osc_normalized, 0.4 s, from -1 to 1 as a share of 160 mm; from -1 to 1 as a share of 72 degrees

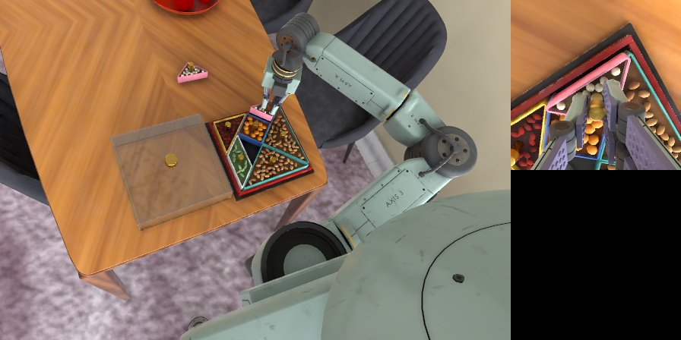R 653 -165 827, 0 0 -100, -47 -88 0, 13. Base. Camera 236 164 1544, 30 -29 -91, -31 -93 19

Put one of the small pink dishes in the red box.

[0.000, -0.003, -0.133, 0.000, 0.000, 0.000, 0.99, 0.000, 0.000, 0.000]
